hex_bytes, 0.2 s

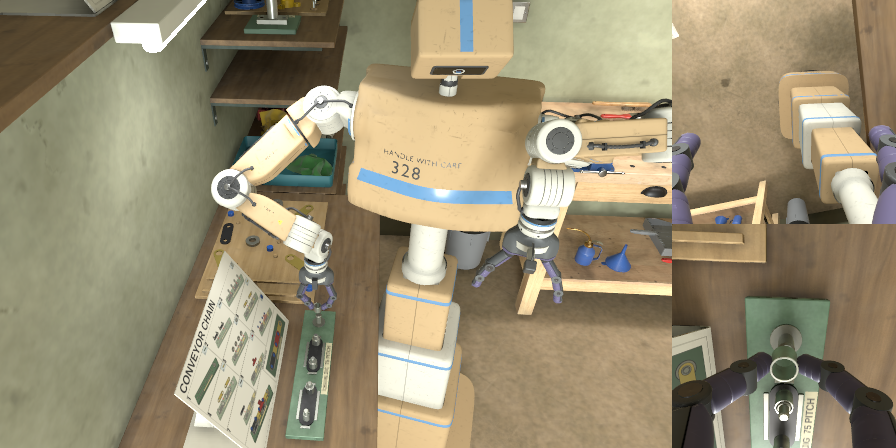R -56 1078 987, 0 100 0, 100 0 -8, 16, tips 0 -17 146, 0 16 146. L 339 716 696, 0 100 0, -96 0 28, 126, tips 0 75 146, 0 -74 147. Base. Camera 1160, 0 63 78, 100 0 0

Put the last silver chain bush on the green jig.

7E5821813800800800FC0800800800800800800800800800800800800000800800800800800800800800800
